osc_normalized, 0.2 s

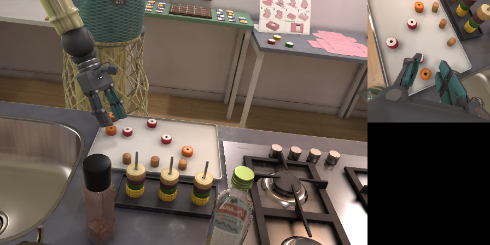R 729 -196 65, 51 25 -82, 43 -90 0, 44. Base. Camera 1476 -419 592, -70 44 -56, 46 88 11

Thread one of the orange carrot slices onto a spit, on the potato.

[0.005, 0.001, -0.026, 0.000, 0.000, 0.000, 0.21, 0.000, 0.000, 0.000]
